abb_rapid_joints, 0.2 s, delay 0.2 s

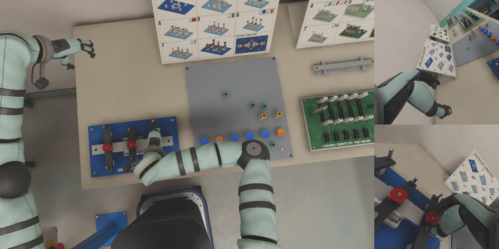R joints 68 30 -77 112 73 -122 147, 431 -29 63, 0 0 -100, 97 -23 0, 22, tips 12 22 105, 20 57 105, 5 56 105. L joints 91 31 -43 35 118 -95 -12, 662 122 296, 0 0 -100, -49 87 0, 50, tips 13 -8 105, 20 -71 106, 5 -71 106. Torso joints 299. Base. Camera 308 -125 1042, 17 -2 -99, -15 -99 0
T_ROB_R: MoveAbsJ [67.7,30.0,-76.8,111.6,73.2,-122.0,147.0], vmax, fine, tool0;
T_ROB_R: g_MoveTo 22.3;
T_ROB_R: Set_thumb [11.8,21.8,104.5];
T_ROB_R: Set_index [20.2,57.2,105.3];
T_ROB_R: Set_middle [4.8,56.0,104.6];
T_ROB_L: MoveAbsJ [91.0,31.1,-42.9,35.3,118.2,-94.6,-12.1], vmax, fine, tool0;
T_ROB_L: g_MoveTo 50.0;
T_ROB_L: Set_thumb [12.6,-8.1,104.6];
T_ROB_L: Set_index [20.3,-70.6,105.5];
T_ROB_L: Set_middle [5.4,-70.7,105.7];
Set_torso [299.1];
Set_base [0.0,0.0,0.0];

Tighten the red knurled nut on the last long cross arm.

T_ROB_R: MoveAbsJ [67.8,30.1,-76.6,111.5,72.5,-121.0,145.3], vmax, fine, tool0;
T_ROB_R: g_MoveTo 21.1;
T_ROB_R: Set_thumb [11.7,22.0,104.4];
T_ROB_R: Set_index [20.4,57.6,105.2];
T_ROB_R: Set_middle [5.2,56.3,104.7];
T_ROB_L: MoveAbsJ [91.1,31.1,-42.8,35.1,118.2,-94.6,-12.2], vmax, fine, tool0;
T_ROB_L: Set_thumb [12.7,-7.8,104.6];
T_ROB_L: Set_index [20.3,-71.2,105.5];
T_ROB_L: Set_middle [5.4,-71.2,105.7];
Set_base [0.0,0.1,0.0];
